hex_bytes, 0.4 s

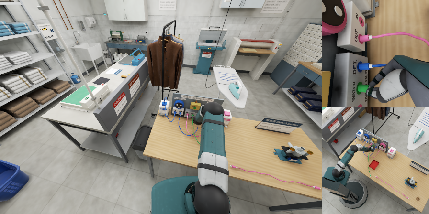R 334 841 723, -23 39 89, 58 79 -20, 0, tips 15 37 124, 16 54 126, 6 45 63. Base. Camera 1726, 0 69 72, 100 0 0

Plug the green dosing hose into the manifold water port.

8487EC7527EC81E808D1B7F47088187DF92D8198017EC88A7FC8007FF
